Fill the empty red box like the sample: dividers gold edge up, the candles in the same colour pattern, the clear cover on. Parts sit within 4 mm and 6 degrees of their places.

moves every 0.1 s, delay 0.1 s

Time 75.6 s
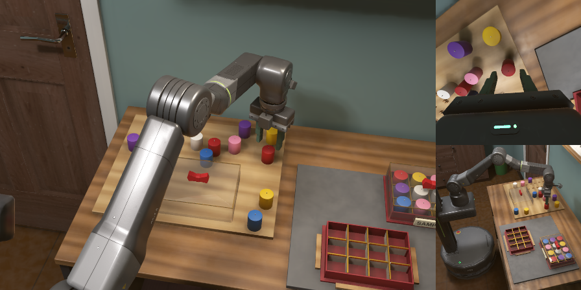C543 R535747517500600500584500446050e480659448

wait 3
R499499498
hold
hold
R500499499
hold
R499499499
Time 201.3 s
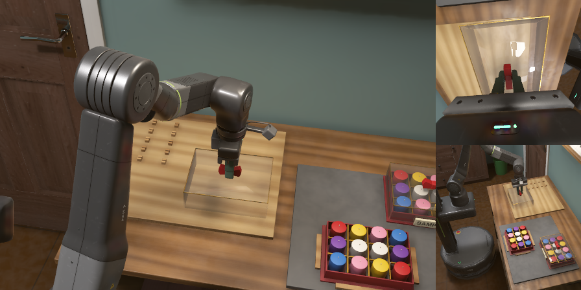C543 R512732471499600501483500401016e462621413

R546497475
R546497476500501499500
R545498476
R545497476
R545497476
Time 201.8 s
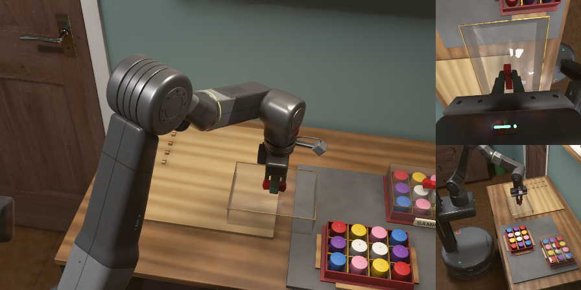C543 R538731458500600501482500402016e475624410

R545497476
R545497476
R545497476
R544497476
R544497476
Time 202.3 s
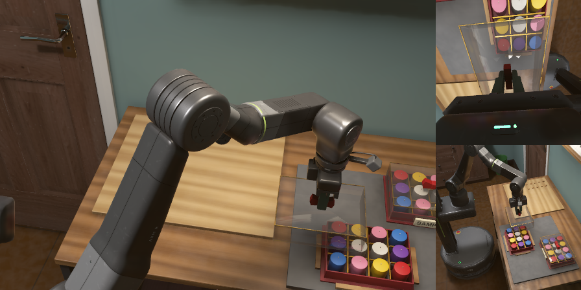C543 R564730445500600500482500402016e489630407

R544498477
R542499478
R535501481
R527503485
R517505490
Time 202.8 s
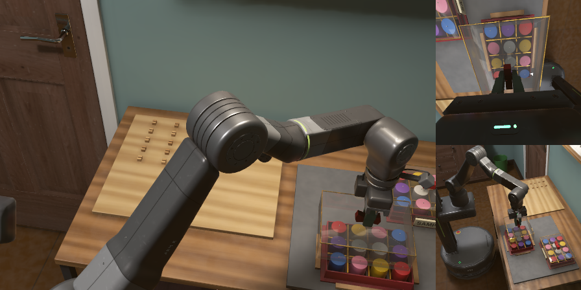C543 R586731433500600500482500402016e503639405

R508505495
R502502498
hold
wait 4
R498498500
hold
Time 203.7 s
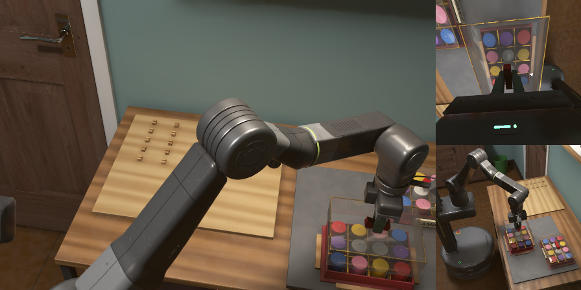C543 R588732433500600500482500402016e505641405

hold
R499499499
hold
R499502499500501500500
R499508499
R500513499
R499515499
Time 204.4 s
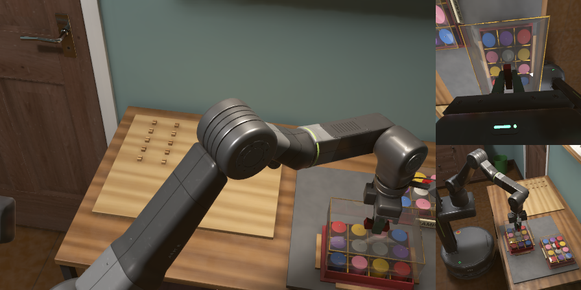C543 R588736433500600500481500402016e506642406

R499514499
R499512499
R499511499
R499511499
R499511499
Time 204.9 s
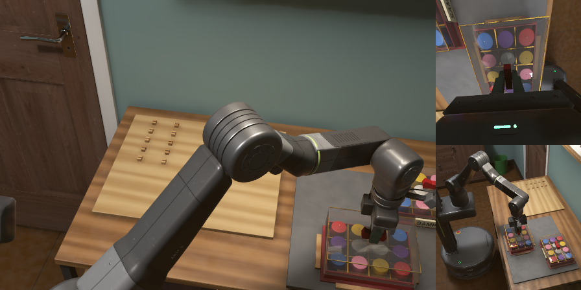C543 R588743433500600500481500402016e508645407

R499509499
R499505500
hold
hold
R499500499500500500518
hold
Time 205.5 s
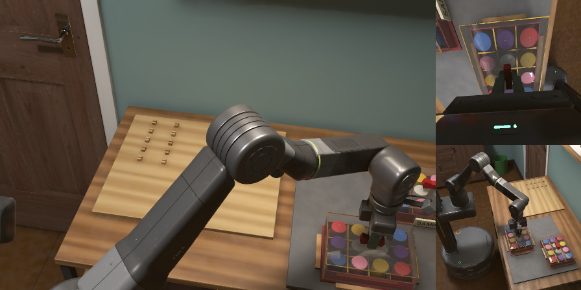C543 R588747433500600500481500402016e509646407

hold
hold
hold
hold
R499496500
R499490500
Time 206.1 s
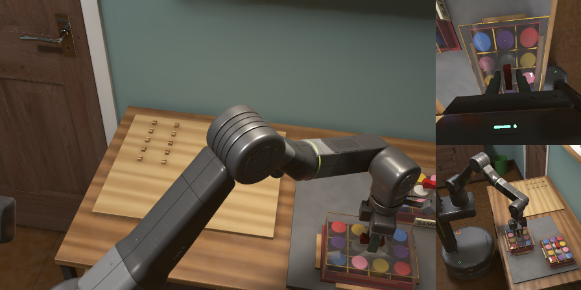C543 R588747433500600500481500402034e509646407

R498479499500500500540
R497466498500500500540
R492458496500500500540
R483457492500500500540
R474460489500500500540
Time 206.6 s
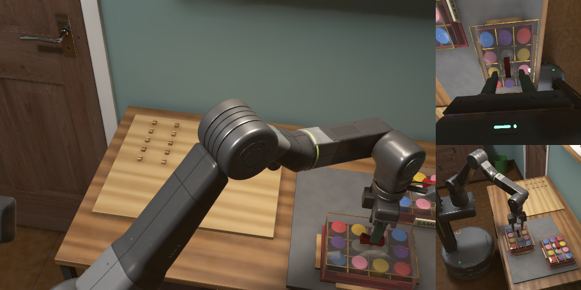C543 R585732432500600500481500402067e502637403

R467467486500500500535
R467474485
R471480487
R479486490
R486491494
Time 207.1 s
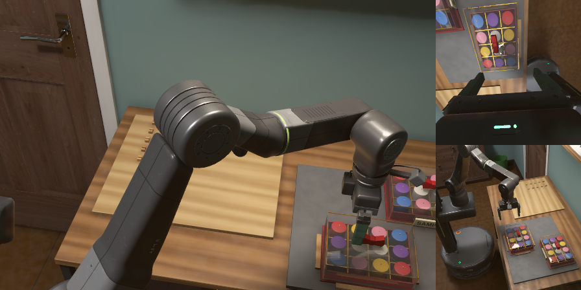C543 R569716424500600500481500402110e487624396

R492495497
hold
hold
hold
hold
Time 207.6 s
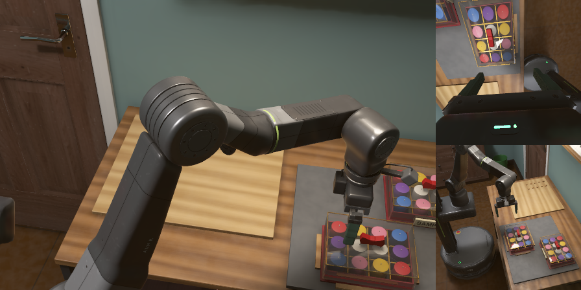C543 R567715424500600500481500402110e485623395

hold
R499499499
hold
hold
hold
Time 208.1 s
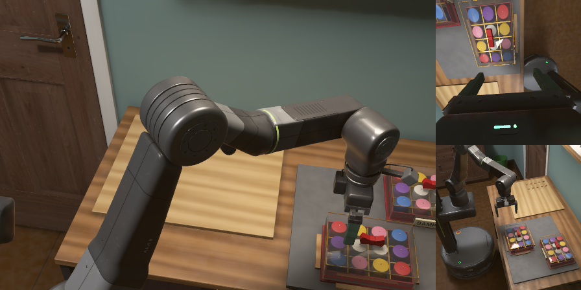C543 R567715424500600500481500402110e485623395

done
